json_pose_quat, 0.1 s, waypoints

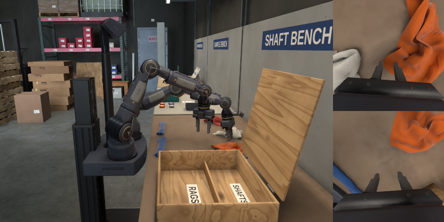R 504 -72 931, 0 0 -100, 85 -52 0, 52. L 692 66 833, 15 -9 -98, -53 -85 0, 30. Base. Camera 294 -1454 1374, 0 97 -23, 100 -1 -1
{"right": {"position": [0.504, -0.072, 0.931], "rotation": [0.001, -0.872, -0.490, 0.000], "gripper": 0.052}, "left": {"position": [0.692, 0.066, 0.833], "rotation": [0.023, 0.958, -0.273, 0.084], "gripper": 0.030}, "base": [0.000, 0.000, 0.000]}

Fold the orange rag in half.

{"right": {"position": [0.500, -0.073, 0.932], "rotation": [0.001, -0.868, -0.496, 0.000]}, "left": {"position": [0.692, 0.065, 0.822], "rotation": [0.021, 0.960, -0.264, 0.086]}}
